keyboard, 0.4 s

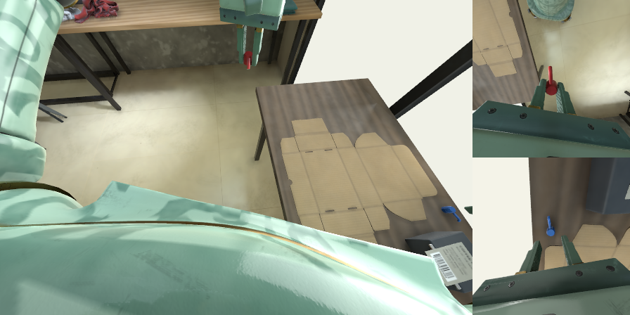R 716 482 71, -1 100 0, -92 0 -38, 40. L 29 233 374, 0 100 0, -95 0 30, 21. Base. Camera 567, 0 90 43, 100 0 0

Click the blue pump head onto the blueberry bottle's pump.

R> d2 f29 s1 e4 L> x10
